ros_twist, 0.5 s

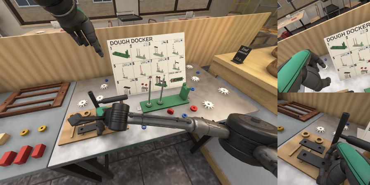R 397 233 12, -21 39 -90, 88 48 1, 14, tips 17 26 107, 17 66 108, 6 44 67, -10 40 60, -21 39 54. L 547 203 282, 13 -23 -97, -87 -49 0, 17, tips 15 -25 124, 15 -70 126, 6 -43 74, -10 -40 66, -21 -39 59. Base. Head 8 28. Camera 211 13 412, 71 12 -69, 13 -99 -4

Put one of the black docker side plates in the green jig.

right_twist: {linear: {x: 0.016, y: -0.024, z: 0.071}, angular: {x: 0.00, y: 0.01, z: -0.01}}
right_gripper: {position: 0.000}
right_thumb: {thumb_x: 0.000, thumb_y: 0.000, thumb_z: 0.000}
right_index: {index_x: 0.000, index_y: 0.000, index_z: 0.000}
right_middle: {middle_x: 0.000, middle_y: 0.002, middle_z: -0.006}
right_ring: {ring_x: 0.000, ring_y: 0.003, ring_z: -0.004}
right_little: {little_x: -0.001, little_y: 0.003, little_z: -0.004}
left_twist: {linear: {x: 0.000, y: 0.000, z: 0.000}, angular: {x: 0.00, y: 0.00, z: 0.00}}
left_gripper: {position: 0.017}
left_thumb: {thumb_x: 0.000, thumb_y: 0.000, thumb_z: 0.000}
left_index: {index_x: 0.000, index_y: 0.000, index_z: 0.000}
left_middle: {middle_x: 0.000, middle_y: 0.000, middle_z: 0.000}
left_ring: {ring_x: 0.000, ring_y: 0.000, ring_z: 0.000}
left_little: {little_x: 0.000, little_y: 0.000, little_z: 0.000}
cmd_vel: {linear: {x: 0.000, y: 0.000}, angular: {z: 0.000}}
head: {pan: 0.00, tilt: 0.00}
